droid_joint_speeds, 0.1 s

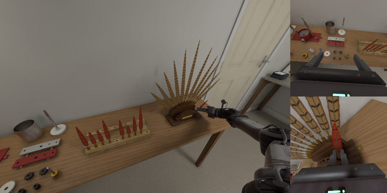R joints 42 68 -76 36 14 52 -51, 579 -642 76, 86 32 -39, 0 -77 -64, 11. L joints 118 117 -79 138 -81 2 112, 387 417 327, 71 0 -71, 0 -100 0, 100. Torso joints 698. Base. Head -20 35. Camera 136 -31 646, 77 -28 -58, -34 -94 0

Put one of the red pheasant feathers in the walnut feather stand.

[-0.09, -0.03, 0.03, 0.04, 0.06, -0.07, 0.00, 0.94, 0.00, 0.00, 0.00, 0.00, 0.00, 0.00, 0.00, 0.09, 0.000, 0.000, 0.000, 0.00, 0.00, 0.00]
